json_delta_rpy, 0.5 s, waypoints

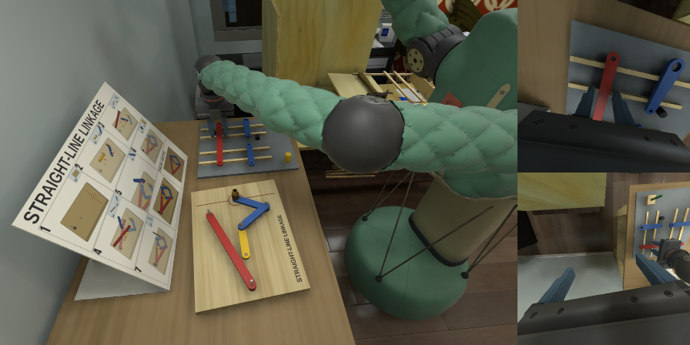R 685 -510 321, 0 0 -100, 0 100 0, 110. L 789 -279 33, 0 0 -100, -99 15 0, 32. Camera 845 466 576, -17 -69 -71, -97 26 -1

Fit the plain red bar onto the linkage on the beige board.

{"right": {"position": {"x": 0.1, "y": -0.3, "z": -0.2}}, "left": {"position": {"x": 0.0, "y": -0.8, "z": 2.2}, "grip": 0.00}}
